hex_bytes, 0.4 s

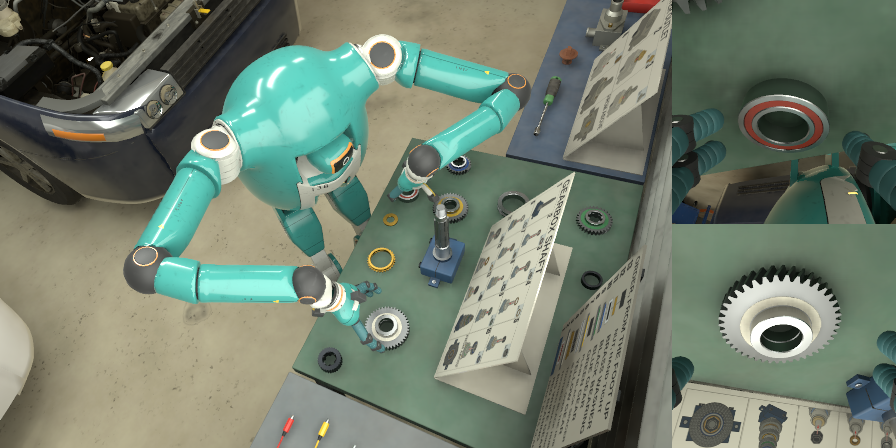R -110 1040 487, 45 89 7, -7 -4 100, 118, tips 0 -68 145, 12 67 147, -12 67 147. L -11 1076 876, -19 89 42, -84 7 -54, 76, tips 0 47 146, 12 -46 147, -12 -46 147. Base. Camera 1907, -15 80 58, 98 19 0

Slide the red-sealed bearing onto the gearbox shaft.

8008008008008008001028008008008008008008008008008027FE878800800800650800800800800800800800800800800800800
